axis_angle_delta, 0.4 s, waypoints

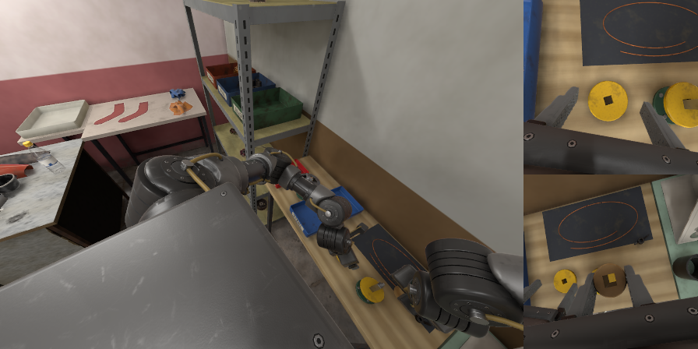R 462 -76 993, 44 -6 -90, -13 -99 0, 40. L 482 80 874, 50 -22 -84, -41 -91 -1, 90. Base. Camera 94 66 1532, 38 57 -73, 83 -55 0

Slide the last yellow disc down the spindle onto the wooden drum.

right position: -0.6 3.7 0.2; rotation: -0.21 0.23 -0.95 1.5; gripper: 3.0
left position: 0.1 -0.1 -0.8; rotation: -0.26 -0.05 0.96 0.3
base: 0.0 0.0 0.0
